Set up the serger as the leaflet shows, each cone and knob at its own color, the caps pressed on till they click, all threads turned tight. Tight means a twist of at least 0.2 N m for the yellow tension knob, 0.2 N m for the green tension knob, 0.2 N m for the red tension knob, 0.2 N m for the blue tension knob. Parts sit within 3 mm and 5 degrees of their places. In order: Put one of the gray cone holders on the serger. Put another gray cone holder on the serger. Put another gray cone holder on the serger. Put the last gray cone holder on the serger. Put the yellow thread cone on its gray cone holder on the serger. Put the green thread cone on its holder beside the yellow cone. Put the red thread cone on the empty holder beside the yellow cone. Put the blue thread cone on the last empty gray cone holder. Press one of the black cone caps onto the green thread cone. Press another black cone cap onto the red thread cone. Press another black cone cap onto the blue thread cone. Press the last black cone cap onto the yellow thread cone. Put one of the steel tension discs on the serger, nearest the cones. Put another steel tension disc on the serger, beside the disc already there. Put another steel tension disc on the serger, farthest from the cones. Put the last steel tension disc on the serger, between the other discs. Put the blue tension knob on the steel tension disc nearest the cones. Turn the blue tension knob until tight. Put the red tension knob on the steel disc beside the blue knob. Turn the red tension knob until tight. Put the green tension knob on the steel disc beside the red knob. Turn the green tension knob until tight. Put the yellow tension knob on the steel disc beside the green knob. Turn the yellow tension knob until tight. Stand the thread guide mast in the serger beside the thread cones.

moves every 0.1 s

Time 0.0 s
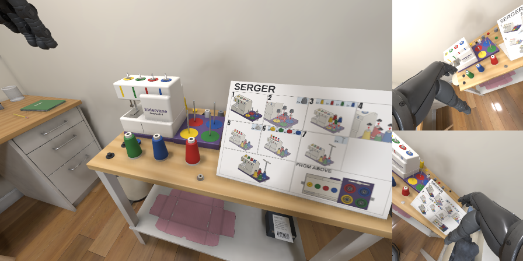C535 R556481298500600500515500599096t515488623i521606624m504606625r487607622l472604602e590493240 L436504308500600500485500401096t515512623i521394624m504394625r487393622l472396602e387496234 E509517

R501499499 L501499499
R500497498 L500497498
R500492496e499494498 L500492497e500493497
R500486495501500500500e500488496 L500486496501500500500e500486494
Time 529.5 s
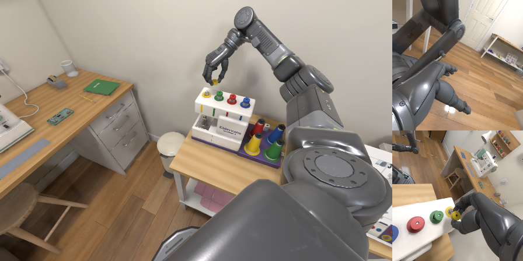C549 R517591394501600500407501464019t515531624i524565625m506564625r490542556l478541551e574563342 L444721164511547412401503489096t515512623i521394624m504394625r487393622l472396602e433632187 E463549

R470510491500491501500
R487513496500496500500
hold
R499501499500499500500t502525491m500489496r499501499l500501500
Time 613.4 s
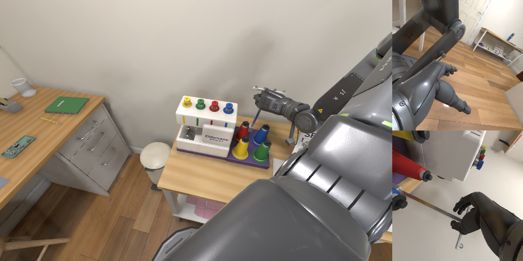C549 R573602382526533591404500527023t515528624i524566625m506566625r490540566l478539559e590509316 L443721165511547412401503489096t515512623i521394624m504394625r487393622l472396602e433632187 E463549

hold
hold
hold
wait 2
R500500500
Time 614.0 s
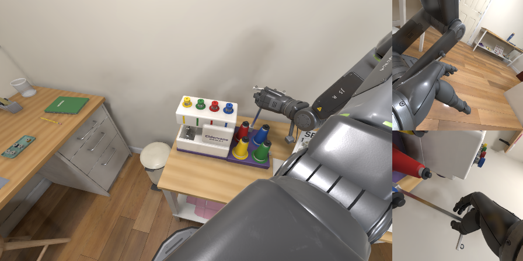C549 R573602383525533591404500527023t515528624i524566625m506566625r490540566l478539559e590509316 L443721165511547412401503489096t515512623i521394624m504394625r487393622l472396602e433632187 E463549

hold
R499500500
hold
hold
Rt500505500i500495500m500495500
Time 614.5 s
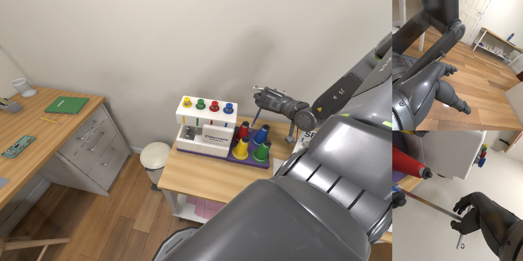C549 R573603383525533591404500527023t515528624i524566625m506566625r490540566l478539559e590509316 L443721165511547412401503489096t515512623i521394624m504394625r487393622l472396602e433632187 E463549

hold
Rt500505500i500495500m500495500
Rt500501500i500499500m500499500
Rt501507498i500496499m500496498r500500499l501500499
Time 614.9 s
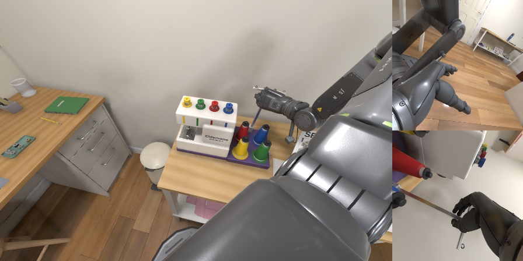C549 R573603383525533591404500527013t515533624i524561625m506561625r490540566l478539559e590509316 L443721165511547412401503489096t515512623i521394624m504394625r487393622l472396602e433632187 E463549

Rt500501500i500499500m500499500r500500501l501500500
Rt501506498i499496499m500496499r500500499l500500499
Rt501511496i499494498m500494498r500500497l500500498
Rt502516494i499491497m500492496
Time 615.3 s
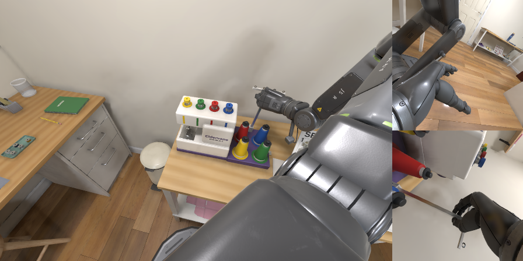C549 R573603383525533591404500527006t516537623i523558625m506558625r490540564l479539557e590509316 L443721165511547412401503489096t515512623i521394624m504394625r487393622l472396602e433632187 E463549

Rr500500497l501501497
Rt501514495r500500497
Rl501501498
Rr500500497l500500498
Rl500500498
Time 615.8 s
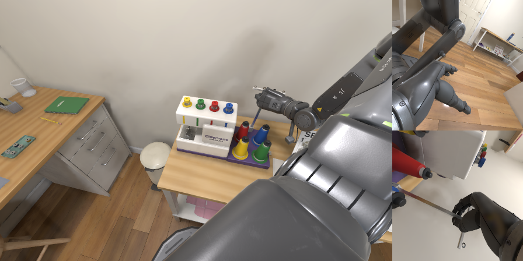C549 R573603383525533591404500527005t516537623i524558625m506558624r490540560l479540554e590509316 L443721165511547412401503489096t515512623i521394624m504394625r487393622l472396602e433632187 E463549

R498499501
R496499501t501513496i498493498m499494498r500501498l500501498
R495499501
R494499501
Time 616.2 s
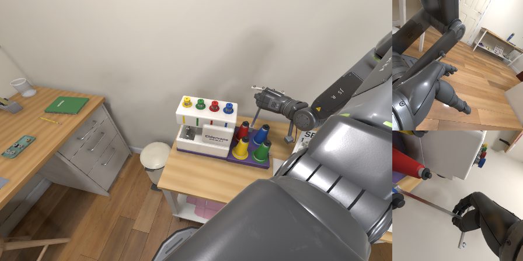C549 R573603383526533591404500527005t515538623i523558625m506558625r490541557l478541552e590509316 L443721165511547412401503489096t515512623i521394624m504394625r487393622l472396602e433632187 E463549

R494499501t501510497i499494498m500495498r499501499l500501499
R494499501t500506498i500496498m500497498
R495499501t500504499i500497499m500498499r500501499
Rt500502499i500499499m500499499r500501499
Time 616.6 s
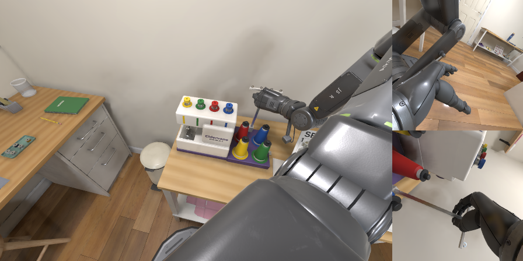C549 R571603383526533591404500527007t515537624i524558625m506559625r490542556l478542551e590509316 L443721165511547412401503489096t515512623i521394624m504394625r487393622l472396602e433632187 E463549

Rm500498499r500501500l501499501
hold
Rt501507498i499496499m500496499r500500501
Rt501513495i499494498m500493497
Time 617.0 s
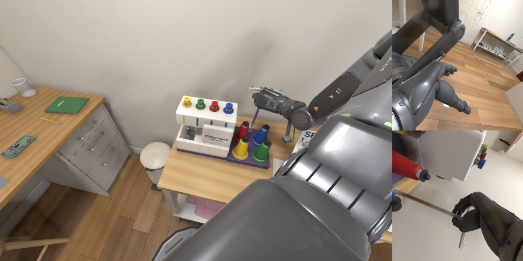C549 R571603383525533591404500527006t515537623i523558625m506558625r490542557l479541552e590509316 L443721165511547412401503489096t515512623i521394624m504394625r487393622l472396602e433632187 E463549

R500499500t502515495i499493498m499493497
R501499500i499493498m499493497r500501499l500501499
Rt501513496
Rt501512496
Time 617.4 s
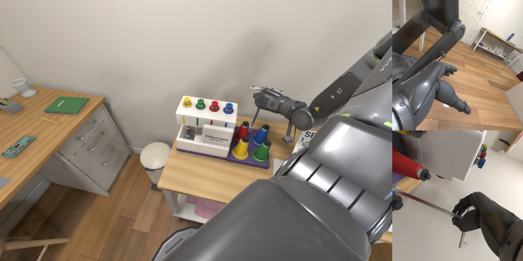C549 R572603383525533591404500527005t515538623i523558625m506558625r490543556l478542551e590509316 L443721165511547412401503489096t515512623i521394624m504394625r487393622l472396602e433632187 E463549

Rt501510497i499494498m500494498
Rt501507497i499496498m500496498
Rt500505498i500497499m500497498
R499499500500499500500t500503499i500498500m500498499
R499499501500498500500t500505499m500497499l500499501
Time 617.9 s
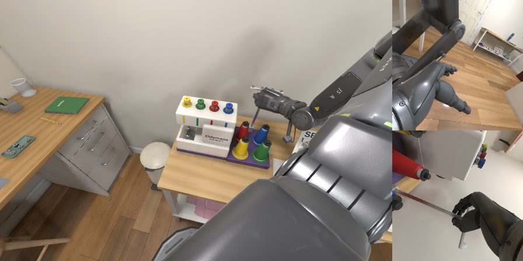C549 R572603383525533591404500527007t515537623i524558625m506558625r490543556l478542551e590509316 L443721165511547412401503489096t515512623i521394624m504394625r487393622l472396602e433632187 E463549

R500499501500497500500t501510497i499495498m500495498
R500499501500496500500
R500499501t501508498i499496499l500501499
Rt500506498m500496498
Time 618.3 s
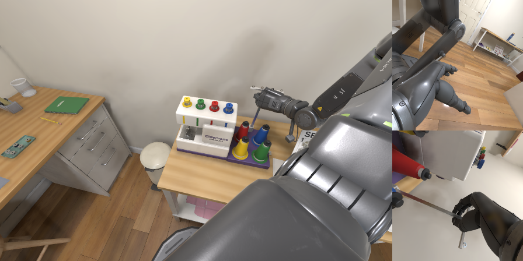C549 R572603384521533592403500522006t515537624i523558625m506558625r490543556l478541552e590509316 L443721165511547412401503489096t515512623i521394624m504394625r487393622l472396602e433632187 E463549

hold
Rt500504499i500497499m500497499l501500500
Rt500503499i500499499m500498499r500499501l501499501
Rt500502500i500499500m500499500
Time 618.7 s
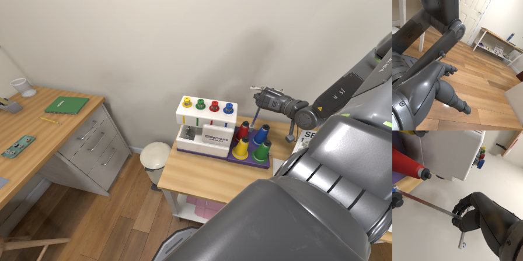C549 R572603384521533592403500522007t515536624i524558625m507558625r490543557l478541551e590509316 L443721165511547412401503489096t515512623i521394624m504394625r487393622l472396602e433632187 E463549

R499501500t500501500
R499503501t500500499i499500500m500501500r500501499l499501499
R499505501t500499500i500501500
R499505500t500499500i500502500m500502500
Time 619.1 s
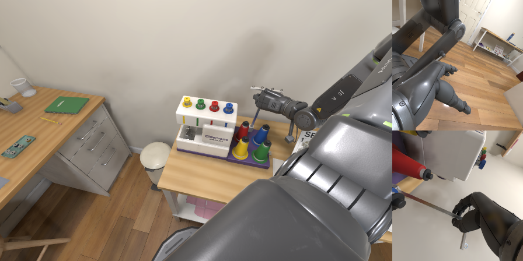C549 R572604384521533592403500522009t515535624i523559626m507559625r490543556l477542551e591511316 L443721165511547412401503489096t515512623i521394624m504394625r487393622l472396602e433632187 E463549

R499504500t500498500i500503500m500503500
R498503500t500497500i500504500m500504500r500500501l501500501
R498502500t500496500i500504500r500500503l501498503
Rm500502500r500498506l501498505e498501503
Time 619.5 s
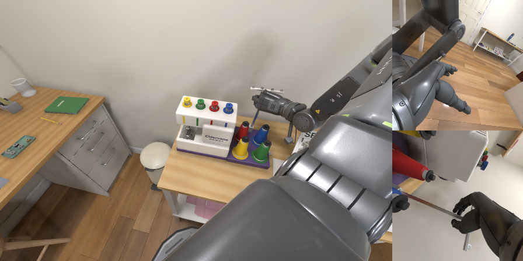C549 R572605384521533592403500522017t514531624i523563625m507563625r490543558l478541553e592512317 L443721165511547412401503489096t515512623i521394624m504394625r487393622l472396602e433632187 E463549

Rr500496505l500499503
Rm500501500r500498505l501498503
Rt501499500r500499503l501499504
hold
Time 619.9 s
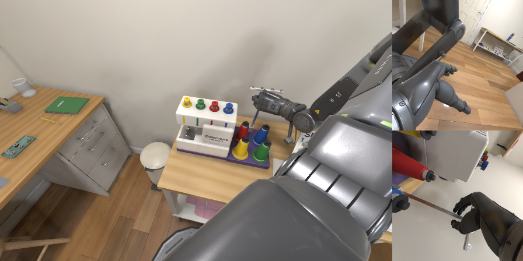C549 R572606384521533592403500522019t515530624i523564626m507564625r490540564l479539558e591512317 L443721165511547412401503489096t515512623i521394624m504394625r487393622l472396602e433632188 E463549

Rr500500502l500500502
Rl500500501
R498498499t500496500i500504500m500504500
R497493492t500490500i500510500m500510500
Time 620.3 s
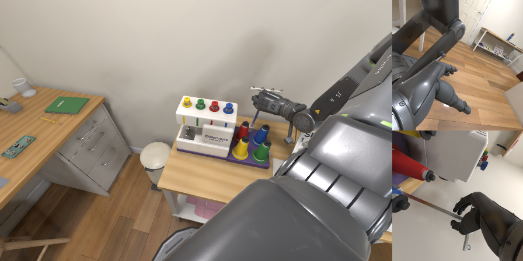C549 R572605383521533592403500522024t515527624i523566626m507566625r490540566l479539559e591512317 L443721165511547412401503489096t515512623i521394624m504394625r487393622l472396602e433632188 E463549

R495484483t500486500i500514500m500514500
R493469475t500483500i500517500m500516500
R492458473t500483500i500517500m500517500e478459478
R493461478e477462478
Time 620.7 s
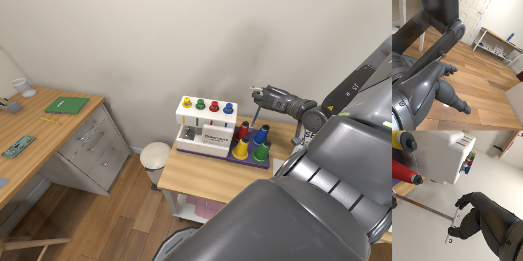C549 R570593374521533592403500522064t515507624i523587626m507587625r490540566l479539559e586501312 L443721165511547412401503489096t515512623i521394624m504394625r487393622l472396602e432632188 E463549

R495472486
R498486495
R499495500
hold
